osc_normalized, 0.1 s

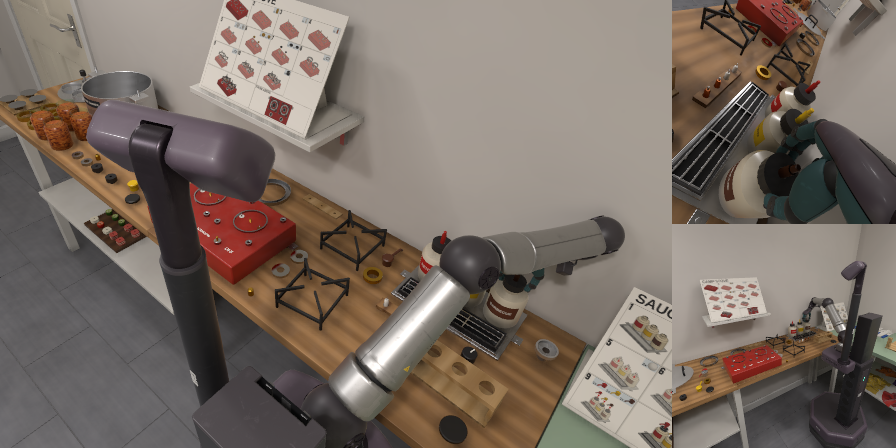R 630 -102 139, 0 0 -100, 1 100 0, 46, tips 15 16 124, 24 77 125, 6 77 125, -10 41 57, -22 41 52. Base. Camera -252 -216 942, 61 46 -65, 64 -77 5

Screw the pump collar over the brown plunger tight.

[0.003, 0.000, -0.003, 0.000, 0.001, -0.320, 0.36, 0.000, 0.000, 0.000, 0.000, 0.000, 0.000, 0.000, 0.000, 0.000, 0.000, 0.000, 0.000, 0.000, 0.000, 0.000, 0.000, 0.000, 0.000]
